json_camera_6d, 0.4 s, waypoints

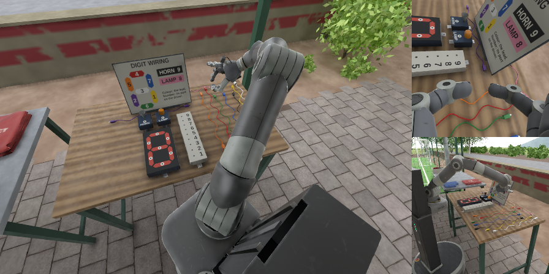R 32 -298 891, -77 30 57, -4 -90 43, 24, tips 0 -25 158, 30 122 160, 0 23 160, -30 122 160. Base. Head -41 53. Camera 1559, 0 -60 -80
{"arm": {"position": [0.032, -0.298, 0.891], "rotation": [-0.643, -0.306, -0.702, -0.037, -0.903, 0.428], "gripper": 0.024, "thumb": [0.000, -0.025, 0.158], "index": [0.030, 0.122, 0.160], "middle": [0.000, 0.023, 0.160], "ring": [-0.030, 0.122, 0.160]}, "base": [0.000, 0.000, 0.000], "head": [-0.707, 0.923]}

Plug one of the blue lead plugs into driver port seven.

{"arm": {"position": [0.080, -0.316, 0.979], "rotation": [-0.656, -0.603, -0.455, 0.462, -0.797, 0.390], "gripper": 0.025, "thumb": [0.000, -0.025, 0.158], "index": [0.030, 0.126, 0.155], "middle": [0.000, 0.023, 0.160], "ring": [-0.030, 0.126, 0.155]}, "base": [0.000, 0.000, 0.000], "head": [-0.706, 0.923]}
